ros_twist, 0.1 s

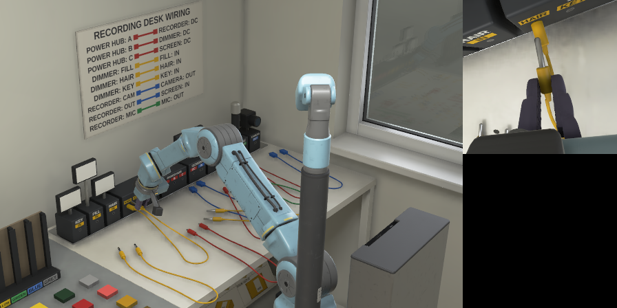R 768 -146 73, 45 -6 -89, -13 -99 0, 12. Base. Camera -699 1230 1155, 57 -71 -41, -78 -63 1

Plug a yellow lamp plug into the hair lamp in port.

twist: {linear: {x: 0.018, y: 0.136, z: -0.034}, angular: {x: 0.00, y: 0.00, z: 0.35}}
gripper: {position: 0.000}
cmd_vel: {linear: {x: 0.000, y: 0.000}, angular: {z: 0.00}}
